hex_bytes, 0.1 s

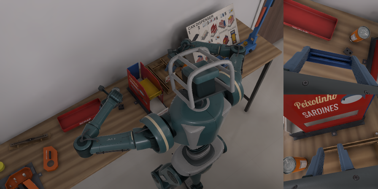R 113 1428 1186, -51 79 -36, -56 1 83, 30. L -247 1381 923, -31 86 39, 79 0 62, 88. Base. Camera 1582, -3 82 58, 100 4 0

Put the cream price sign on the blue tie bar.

78483780F7FB80A7FFBB489E93C7B87F67FC819499800800800
